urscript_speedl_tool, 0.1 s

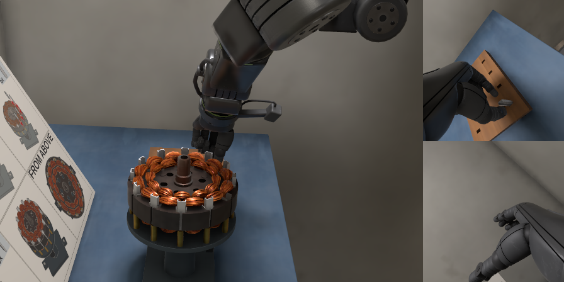R -156 183 996, -63 -12 -77, -77 -5 64, 81, tips 13 -10 103, 18 89 104, 3 90 105, -11 90 102, -24 88 86. L 34 509 877, -11 97 -21, 0 -21 -98, 10, tips 12 -23 105, 13 -55 105, 5 -37 62, -8 -34 55, -18 -32 50. Base. Camera 572, 3 46 89, 100 -6 0

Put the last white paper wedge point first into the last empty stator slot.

speedl(in_tool([0.000, 0.000, 0.000, 0.00, 0.00, 0.00]), a=5) # right
rq_move(0) # right
set_thumb([0.000, 0.000, 0.000]) # right
set_index([0.000, 0.000, 0.000]) # right
set_middle([0.000, 0.000, 0.000]) # right
set_ring([0.000, 0.000, 0.000]) # right
set_little([0.000, 0.000, 0.000]) # right
speedl(in_tool([0.000, -0.004, 0.022, 0.00, 0.00, 0.00]), a=5) # left
rq_move(249) # left
set_thumb([0.000, 0.000, 0.000]) # left
set_index([0.000, 0.016, 0.001]) # left
set_middle([0.000, 0.000, 0.000]) # left
set_ring([0.000, 0.000, 0.000]) # left
set_little([0.000, 0.000, 0.000]) # left
set_base([0.000, 0.000, 0.00])
